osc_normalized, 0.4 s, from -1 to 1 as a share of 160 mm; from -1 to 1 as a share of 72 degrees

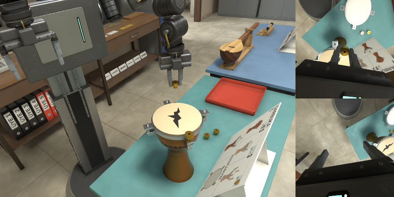R 359 -144 545, 0 0 -100, 0 100 0, 110. L 470 270 360, 0 0 -100, 53 85 0, 27. Base. Camera 989 -207 780, -69 45 -57, 60 79 -10

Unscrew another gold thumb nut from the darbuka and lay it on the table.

[0.000, 0.000, 0.000, 0.000, 0.000, 0.000, -1.00, 0.045, 0.497, -0.386, 0.003, 0.000, -0.361, 0.63, 0.000, 0.000, 0.000]
